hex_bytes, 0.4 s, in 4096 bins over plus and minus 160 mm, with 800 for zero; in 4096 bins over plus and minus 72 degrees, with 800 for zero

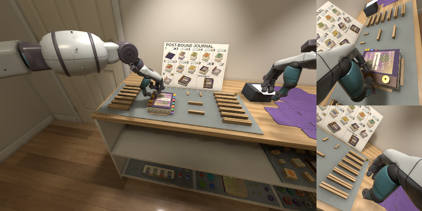R 449 240 401, 0 100 0, 19 0 98, 40, tips 22 28 153, 30 88 154, 6 88 154. L -30 348 546, -5 100 -2, -89 -5 -45, 7, tips 25 -38 132, 27 -75 135, 8 -56 79. Base. Camera 414, 0 61 79, 100 0 0

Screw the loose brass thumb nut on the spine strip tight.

800800800800800800AA18008008008008008008008008008028177FE7FF824499E837F27FC80C7FA7DF800800807886800800800
